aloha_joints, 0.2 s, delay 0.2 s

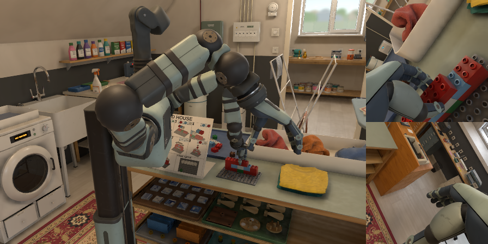R joints 170 59 50 103 84 -20 -53, 435 -357 441, 0 0 -100, 100 0 0, 81, tips 13 -10 103, 18 89 104, 3 90 105, -11 90 102. L joints 120 -6 -5 117 29 8 72, 433 341 62, -2 2 -100, -37 -93 -1, 26, tips 12 -19 104, 20 -57 105, 5 -57 104, -8 -36 47. Torso joints 794. Base. Camera 311 -975 701, -12 94 -31, 99 12 -2
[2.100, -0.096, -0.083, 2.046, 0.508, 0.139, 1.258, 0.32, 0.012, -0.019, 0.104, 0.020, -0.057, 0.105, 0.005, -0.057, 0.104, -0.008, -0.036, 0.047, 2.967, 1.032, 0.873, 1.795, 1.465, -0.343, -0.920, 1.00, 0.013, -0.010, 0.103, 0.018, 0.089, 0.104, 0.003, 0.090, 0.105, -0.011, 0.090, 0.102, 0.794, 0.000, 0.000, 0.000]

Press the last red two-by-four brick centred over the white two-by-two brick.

[2.105, -0.094, -0.084, 2.045, 0.504, 0.135, 1.250, 0.34, 0.012, -0.018, 0.104, 0.020, -0.057, 0.105, 0.005, -0.058, 0.104, -0.008, -0.036, 0.047, 2.968, 1.033, 0.873, 1.797, 1.466, -0.342, -0.920, 1.00, 0.013, -0.010, 0.103, 0.018, 0.089, 0.104, 0.003, 0.090, 0.105, -0.011, 0.090, 0.102, 0.794, 0.000, 0.000, 0.000]
